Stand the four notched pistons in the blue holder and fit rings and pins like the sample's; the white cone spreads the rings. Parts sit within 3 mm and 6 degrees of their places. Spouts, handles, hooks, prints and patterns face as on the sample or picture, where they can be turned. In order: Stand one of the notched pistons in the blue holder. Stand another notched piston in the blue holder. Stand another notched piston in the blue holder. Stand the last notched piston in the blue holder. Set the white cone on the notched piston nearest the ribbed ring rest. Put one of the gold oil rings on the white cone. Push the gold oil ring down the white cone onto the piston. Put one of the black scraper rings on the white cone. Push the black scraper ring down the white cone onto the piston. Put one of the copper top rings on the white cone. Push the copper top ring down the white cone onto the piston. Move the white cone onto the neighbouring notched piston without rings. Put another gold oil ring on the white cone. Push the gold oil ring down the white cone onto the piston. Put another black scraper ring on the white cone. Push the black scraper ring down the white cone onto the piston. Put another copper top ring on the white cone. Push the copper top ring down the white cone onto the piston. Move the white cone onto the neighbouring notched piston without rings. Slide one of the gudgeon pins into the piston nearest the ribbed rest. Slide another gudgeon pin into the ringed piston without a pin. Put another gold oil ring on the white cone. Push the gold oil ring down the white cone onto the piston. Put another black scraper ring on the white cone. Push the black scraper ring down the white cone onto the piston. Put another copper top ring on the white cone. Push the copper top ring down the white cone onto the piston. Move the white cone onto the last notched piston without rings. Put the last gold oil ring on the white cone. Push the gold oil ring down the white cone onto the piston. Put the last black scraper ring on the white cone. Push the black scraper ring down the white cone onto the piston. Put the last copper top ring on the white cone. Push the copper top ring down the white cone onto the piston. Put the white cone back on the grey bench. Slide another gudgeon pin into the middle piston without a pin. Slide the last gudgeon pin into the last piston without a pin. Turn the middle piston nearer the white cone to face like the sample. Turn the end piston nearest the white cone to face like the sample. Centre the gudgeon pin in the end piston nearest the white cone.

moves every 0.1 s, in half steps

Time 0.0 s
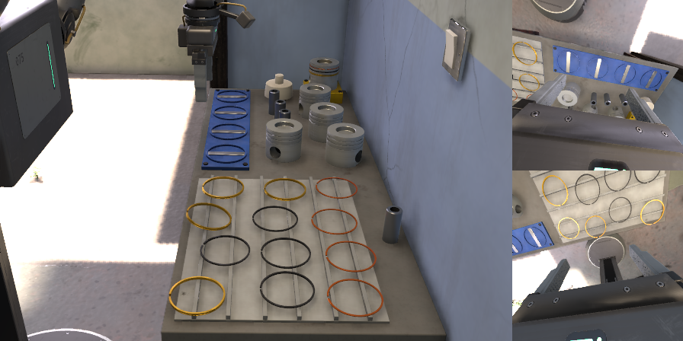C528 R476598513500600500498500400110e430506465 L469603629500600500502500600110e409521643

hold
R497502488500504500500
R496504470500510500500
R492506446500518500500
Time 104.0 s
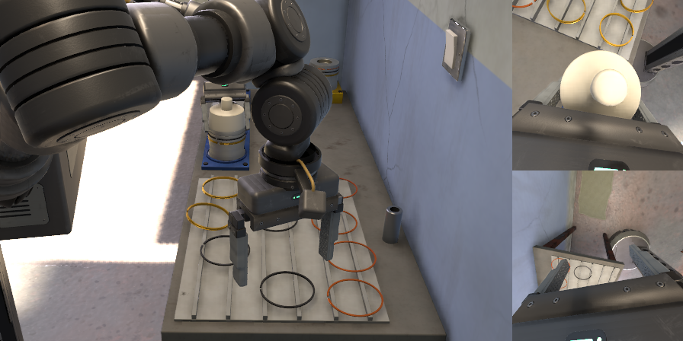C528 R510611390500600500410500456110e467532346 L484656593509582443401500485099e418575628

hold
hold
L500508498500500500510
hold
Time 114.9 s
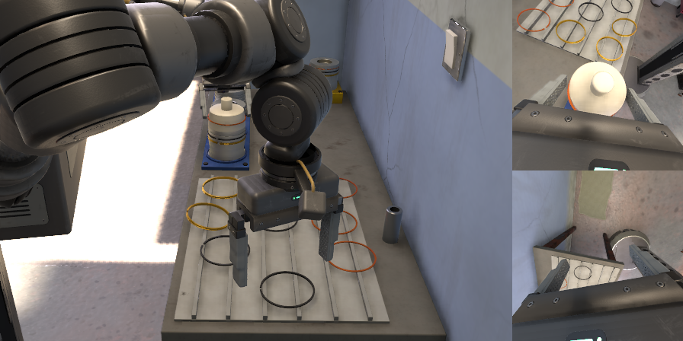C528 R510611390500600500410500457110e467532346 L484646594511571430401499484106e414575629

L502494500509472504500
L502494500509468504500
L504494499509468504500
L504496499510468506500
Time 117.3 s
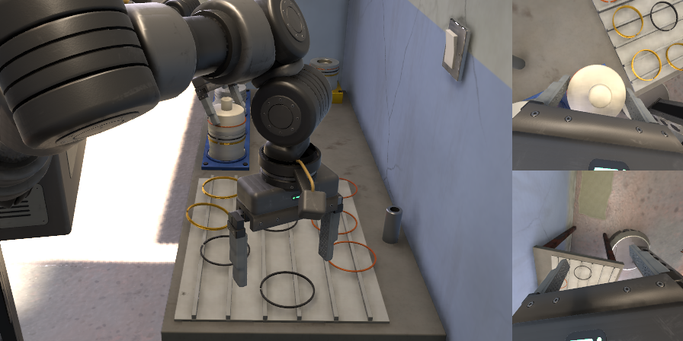C528 R510611390500600500410500457110e467532346 L486648593540586470439500420098e399578631

L497540503
L497544503
L495544505
L495538505
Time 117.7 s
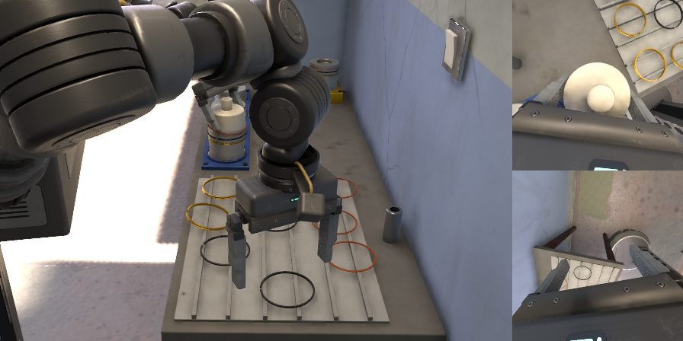C528 R509611389500600500410500457110e467532346 L486651593542586470440502420099e399579631

hold
L496514501
hold
hold
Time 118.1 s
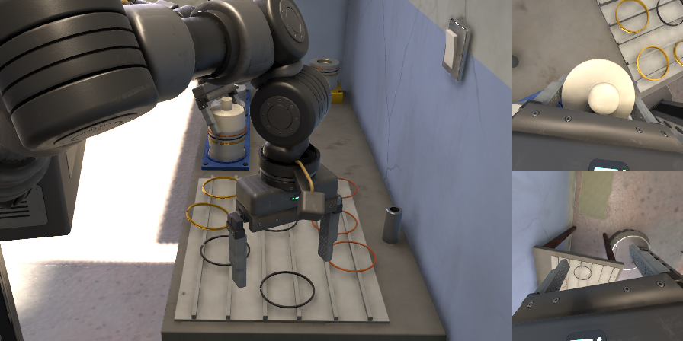C528 R510611390500600500410500457110e467532346 L486654593541586470439501420099e400579631

L496514501
L496516501
L500500502500500500500
hold
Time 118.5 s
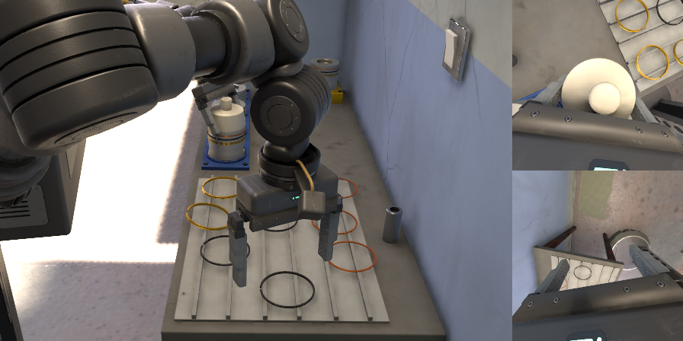C528 R510611390500600500410500457110e467532346 L486654594540586469439500420099e400580631

hold
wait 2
L502500500500500500510
hold
hold
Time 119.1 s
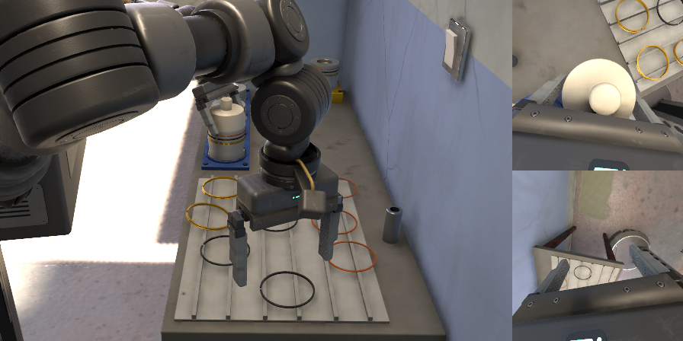C528 R510611390500600500410500457110e467532346 L486654594540586469439500420109e400579631

hold
hold
L498490500
L498476500
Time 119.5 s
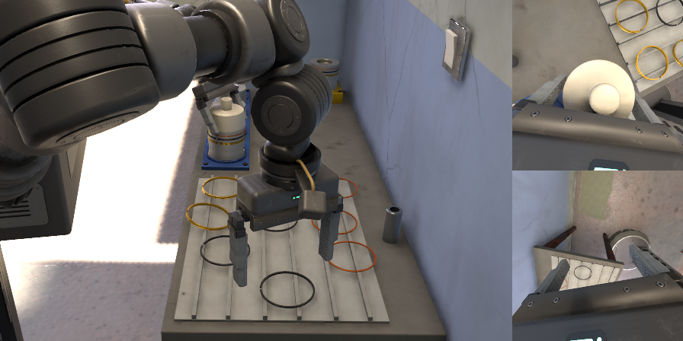C528 R510611390500600500410500457110e467532346 L486653594540586469439500421109e400579631

L500458500
L500444500
L500446500
L500458500
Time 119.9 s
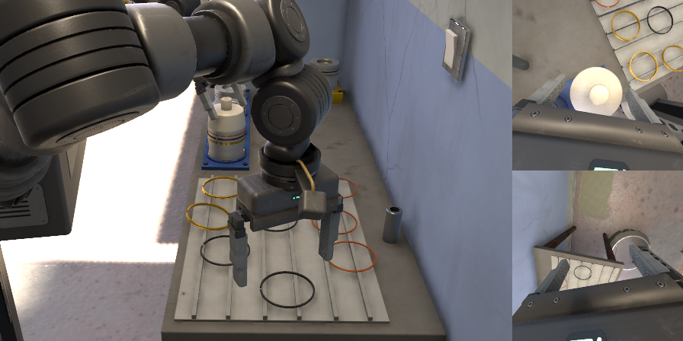C528 R510611390500600500410500457110e467532346 L486642594541586469439500420109e398577631

L500476500
hold
hold
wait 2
R500498500 L500498498
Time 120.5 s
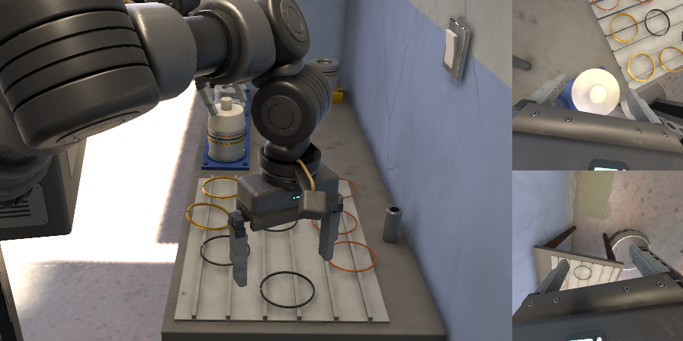C528 R510611390500600500410500457110e467532346 L486640594540586469439500420109e398577631

R500488500e500488500 L500488500e500486500
R500472500e500472500 L500472500e500468500
R500462500e500460500 L500460500e500458500
R498462498e502462500 L500462498e500460500
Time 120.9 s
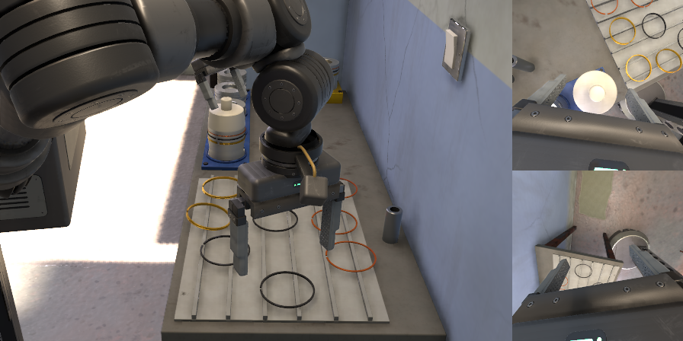C528 R510606390500600500410500457110e467527346 L486635594540586469439500421109e398571631

R500474498e502474500 L500474500e500472500
R500490500
hold
hold
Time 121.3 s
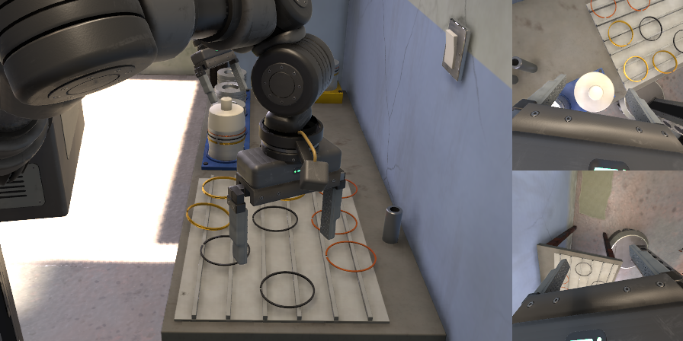C528 R510603390500600500410500457110e467524346 L486632594540586469439500421109e398568631

hold
hold
L494504501505500505460
L491512504508500510460
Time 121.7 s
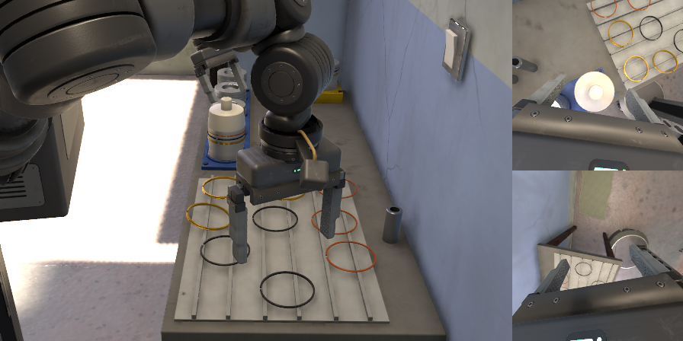C528 R510603390500600500410500457110e467524346 L485632594539587470439500421106e399567631

L493522504508500510460
L495532503506500509460
R500500500 L495532503503500505472
L498522502
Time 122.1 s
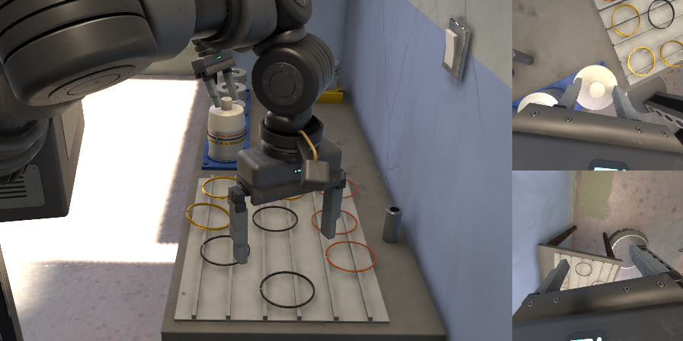C528 R510603390500600500410500457110e467524346 L484638595533591474439500421049e403567631

L498512500
hold
hold
L500498500500500500465
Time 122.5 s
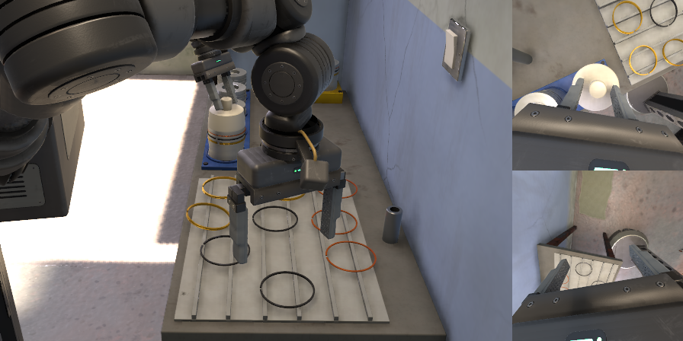C528 R510603390500600500410500457110e467524346 L484639595534591474439500421049e403567631

hold
hold
L500500500
hold
hold
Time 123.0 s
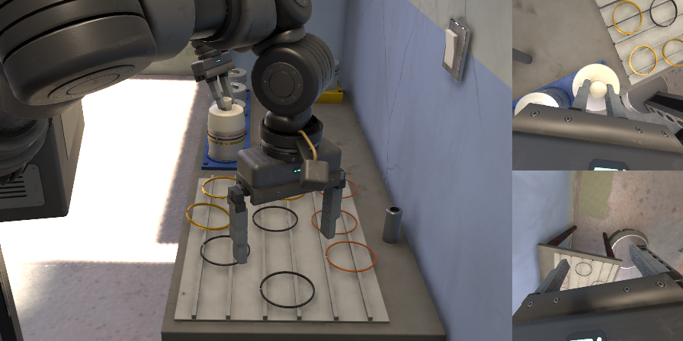C528 R510603390500600500410500457110e467524346 L484639595534591474439500421028e403567631

L500478500
L502460508
L503460542
L499472580
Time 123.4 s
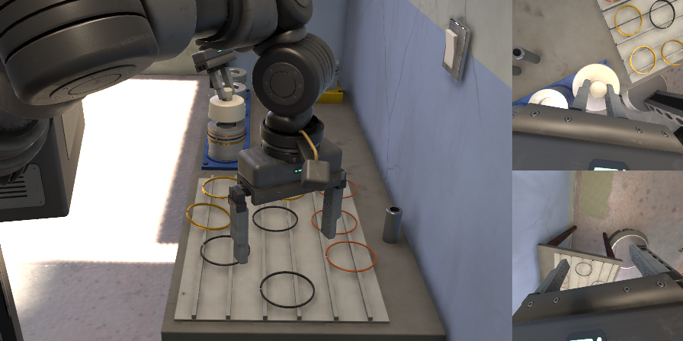C528 R510603390500600500410500457110e467524346 L484633601533591474439500421028e402566631

L498484605
L500492611
L501496608
L501496598e510488498
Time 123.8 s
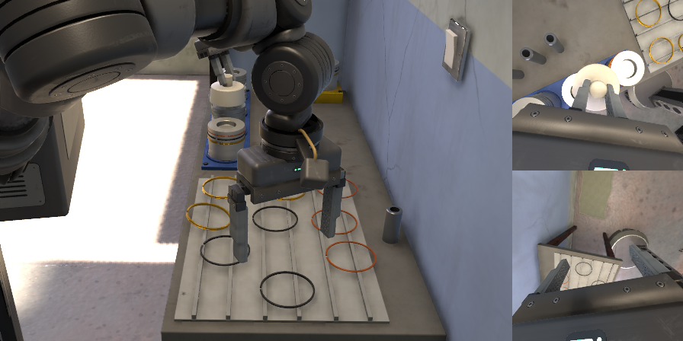C528 R510603390500600500410500457110e467524346 L484632624533590473439499421028e400567631

L502506567
L502514538
L499512515
hold
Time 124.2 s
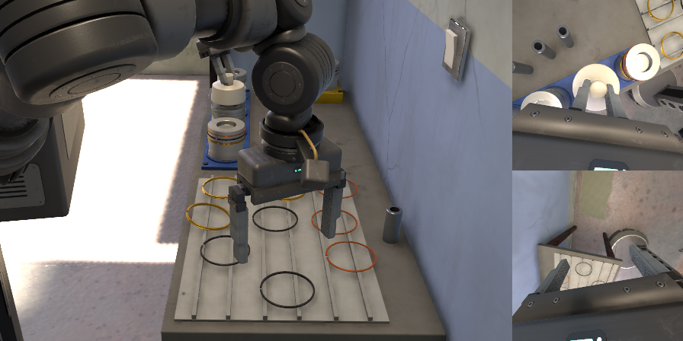C528 R510603390500600500410500457110e467524346 L484635631533591474439500421028e402566631

hold
hold
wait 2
L499494496
hold
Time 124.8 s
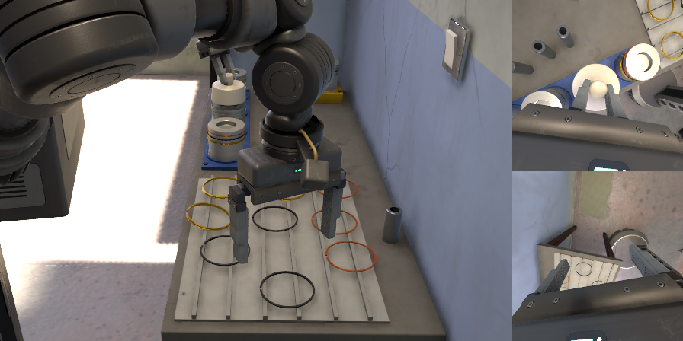C528 R510603390500600500410500457110e467524346 L484635631533591474439500421028e402566631

hold
hold
L500506498
L500516500
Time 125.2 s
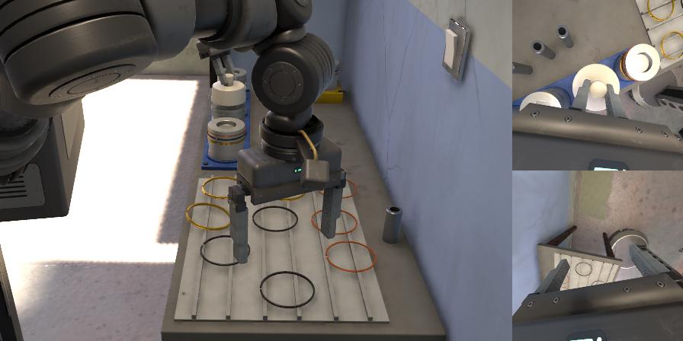C528 R510603390500600500410500457110e467524346 L484636631533591474439500421028e402566631

L498520500
L498516500
L498512498
hold
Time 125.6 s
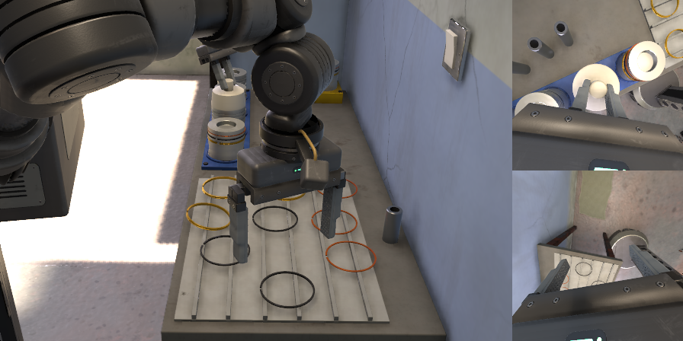C528 R510603390500600500410500457110e467524346 L484639631534591474439500421028e401568631

L498500498500500500500
hold
L500502498500500500522
hold
hold
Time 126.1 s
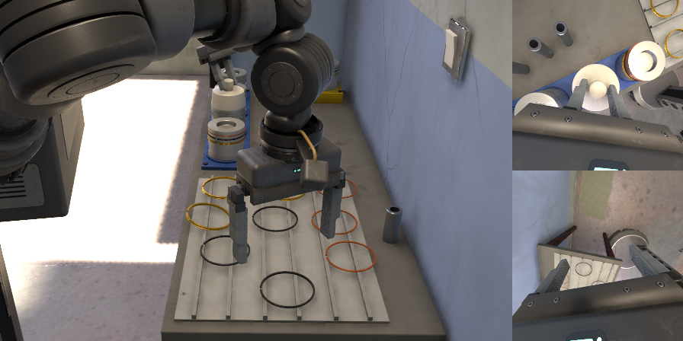C528 R510603390500600500410500457110e467524346 L484639631534591474439500421038e402568631

hold
hold
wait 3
L500502502
hold
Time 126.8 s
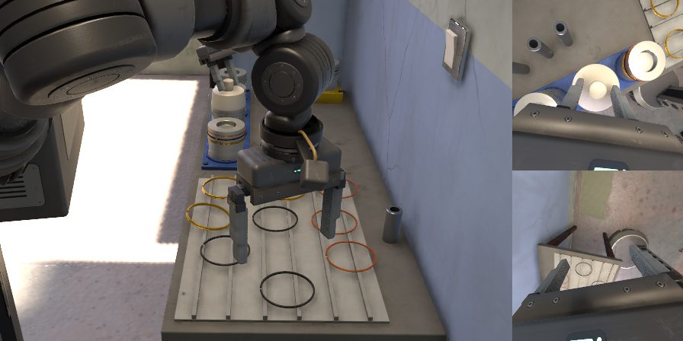C528 R510603390500600500410500457110e467524346 L484640631534591474439500421050e401568631

L498500502
hold
hold
hold
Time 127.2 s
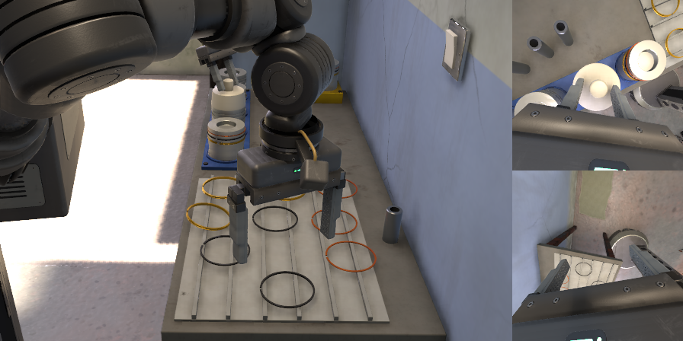C528 R510603390500600500410500457110e467524346 L484640631534591474439500421050e401568631

R500490500e500490500 L500490500e500490500
R500474500e500474500 L500474500e500474500
R500458500e500460500 L500458500e500460500
R498448500e498452500 L500448498e500454500
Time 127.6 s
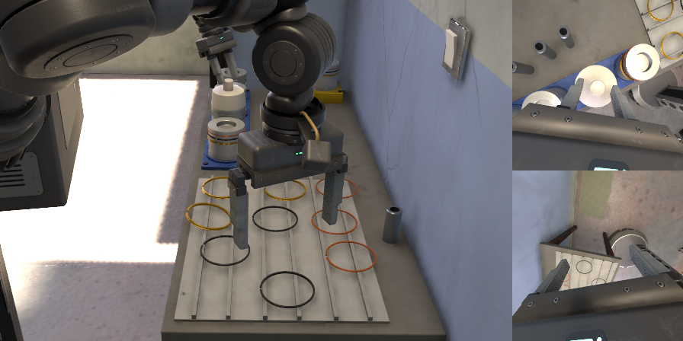C528 R510596390500600500410500457110e467519346 L484633631534591474439500420050e401563631

R500448500e498452500 L500446498e500452500
R500452498e498454500 L500450500e500454500
R500458500e500456500 L500458500e500456500
R500470500e504462499 L500470500e502460500
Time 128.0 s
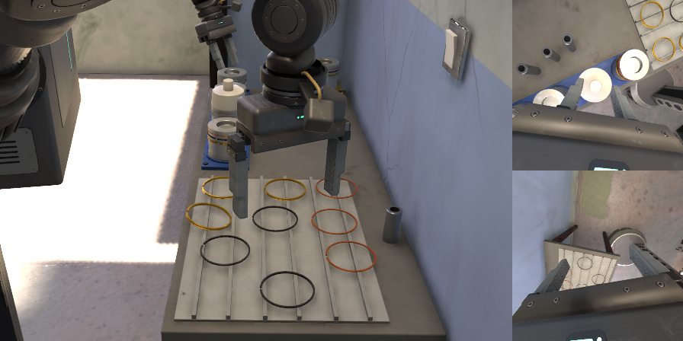C528 R510586390500600500410500457110e467509347 L484623631534591474439500421050e401553631

R500486500e504478499 L500486500e500476500
hold
hold
hold
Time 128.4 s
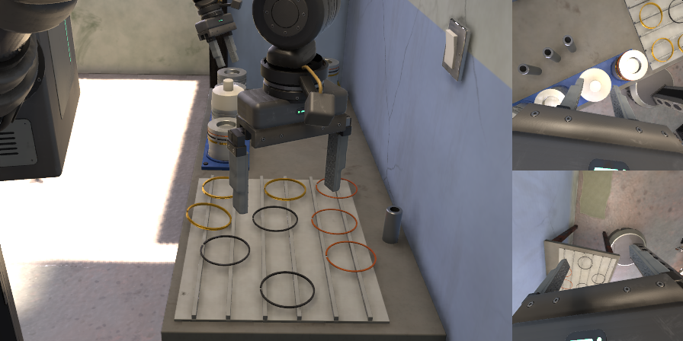C528 R510586390500600500410500457110e467506346 L484622631534591474439500421050e401550631

hold
L498504480500498502540
L496512456500498502540
L497520429501498504540
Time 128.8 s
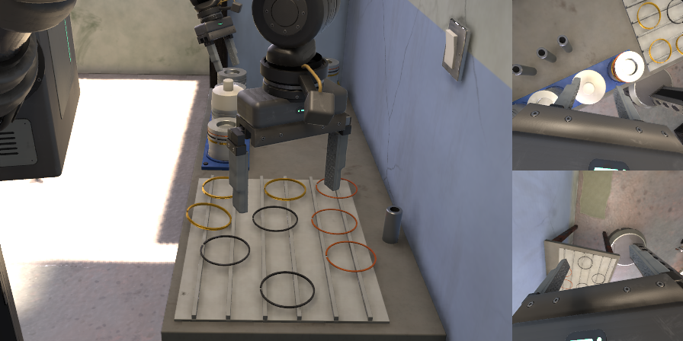C528 R510585390500600500410500457110e467506346 L483624627533591475440500420061e401551631

L494526409501496504540
L494530397501496504534
L493532393499496504500
L493530393499496504500
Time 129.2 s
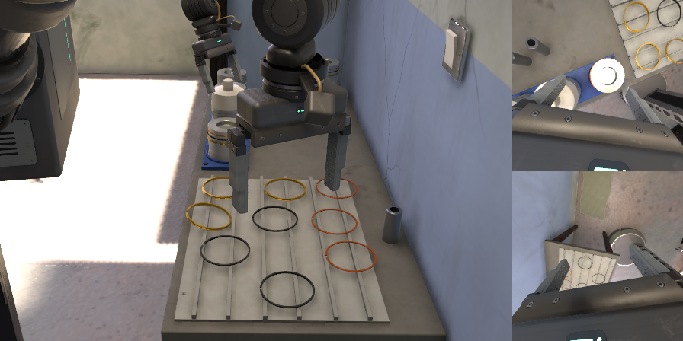C528 R510585390500600500410500457110e467506346 L482631603531592477443498418109e402553631

L493532393499496506500e542494495
L493532393499496506500e554490492
L493530393499496504500
L493532393501496504500
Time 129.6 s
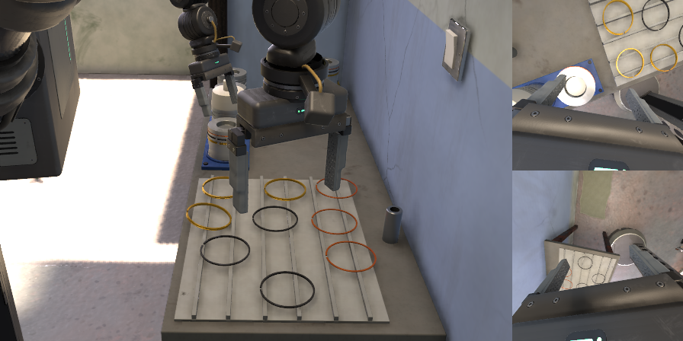C528 R510585390500600500410500457110e467506346 L481638580528593478446496416109e413552630

L493532393501496506500
L493532393499496506500e599502466
L493532393499496504500e603502457
L493532395499496504500
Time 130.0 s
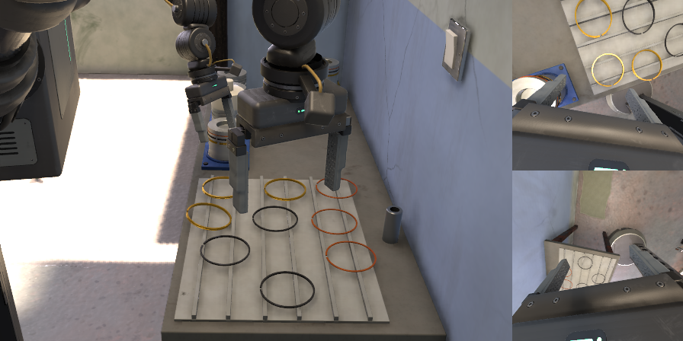C528 R510585390500600500410500457110e467506346 L480644561525594479448495415109e434552623

L491532393499496506500
L493530393499494506500
L493530393501494504500
L493530395501496504500
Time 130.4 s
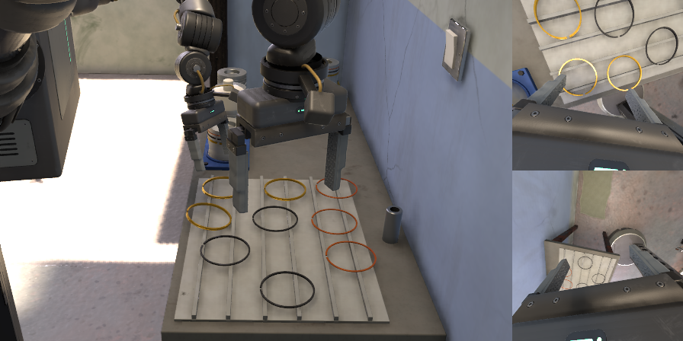C528 R510585390500600500410500457110e467506346 L479651535522596480452493412109e458557607

L491532395499496506500e595522393
L493538401499496506500e580528390
L494544415501496504500e562538400
L495542448e534540441
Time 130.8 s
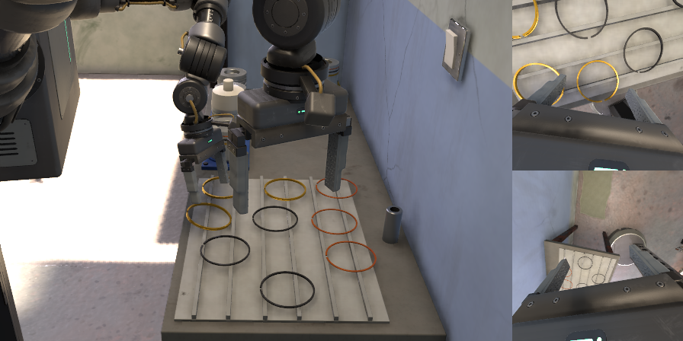C528 R510585390500600500410500457110e467506346 L478660515519596481455491411109e476563584

L498536480e510534479
L500524498
hold
hold
